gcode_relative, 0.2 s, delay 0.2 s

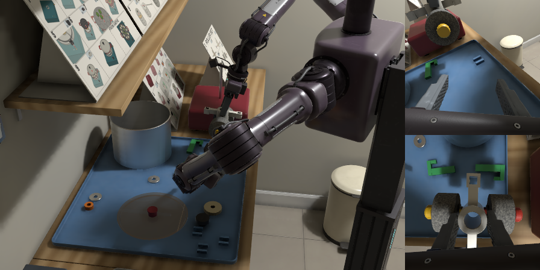R 455 -5 196, 23 20 -95, 46 -88 -7, 41. L 376 192 109, 14 -92 -37, -93 0 -36, 70. Base. Camera -269 1296 1008, 45 -72 -52, -85 -53 1

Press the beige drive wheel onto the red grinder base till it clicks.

T1 G91 G1 X0.3 Y-0.2 Z-0.1 A0.0 B0.0 C0.0 S31.5
T2 G91 G1 X-14.3 Y33.6 Z-17.5 A6.7 B6.2 C-2.8 S71.8
